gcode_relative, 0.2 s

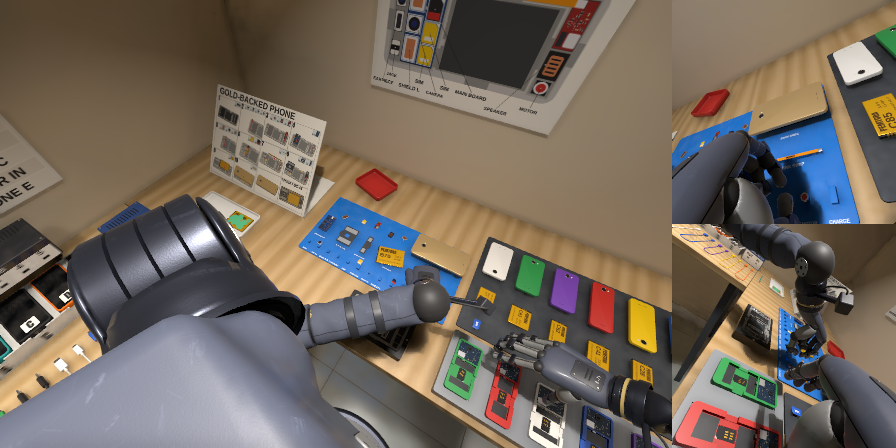R 460 -65 89, -4 26 -97, -13 96 26, 96, tips 15 -12 123, 21 106 124, 4 106 125, -13 107 122, -28 104 102. L 470 168 38, 9 -8 -99, -77 -63 -2, 1, tips 18 -34 105, 19 -57 106, 6 -43 73, -10 -40 65, -21 -39 58. Base. Head 51 51. Camera 98 59 716, 39 49 -78, 78 -62 0

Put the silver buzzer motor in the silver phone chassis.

T2 G91 G1 X0.0 Y0.0 Z0.0 A0.0 B0.0 C0.0 S3.9
T2 M100 (thumb) -0.9 1.8 1.1
T2 M100 (index) -0.8 -3.5 1.1
